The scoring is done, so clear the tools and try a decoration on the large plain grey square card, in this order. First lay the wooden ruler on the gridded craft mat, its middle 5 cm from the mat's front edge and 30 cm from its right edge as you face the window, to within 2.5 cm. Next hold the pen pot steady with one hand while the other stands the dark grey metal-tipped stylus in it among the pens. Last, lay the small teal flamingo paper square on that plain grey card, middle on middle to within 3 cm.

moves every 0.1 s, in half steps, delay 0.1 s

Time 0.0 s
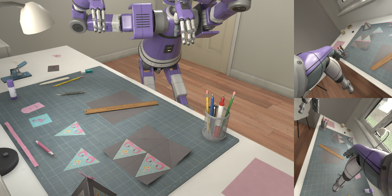C529 R452568538500600500521500402096t515488623i521606624m504606625r487607622e414577597 L536571505500600500479500598096t515512623i521394624m504394625r487393622e604538545

hold
Rm500498500
Ri498500500m500481499r500489501
Ri496500500m500456485r500458494
Ri495500500m502446462r502437467
Rm502461457r503452448
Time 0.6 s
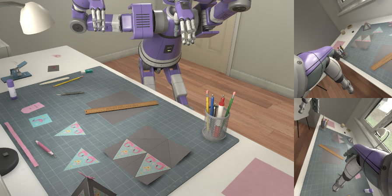C529 R452568538500600500521500402090t515488623i519605624m504582622r487588622e414577597 L536571505500600500479500598096t515512623i521394624m504394625r487393622e604538545

Ri498500500m502484471r502481459
Rr501497481
Rm500499494r500499493
Ri500499500m500500495r500500495
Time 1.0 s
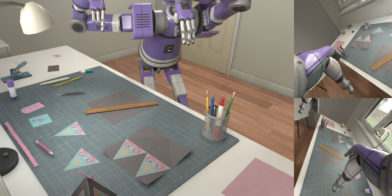C529 R452568538500600500521500402071t515488623i515605624m506543578r490540570e414577597 L536571505500600500479500598096t515512623i521394624m504394625r487393622e604538545

R503504496t500506502i500494502
R506512489t500511501i500489501
R510524475t500511501i500485498
R516538460500498500500t500510499i500489495
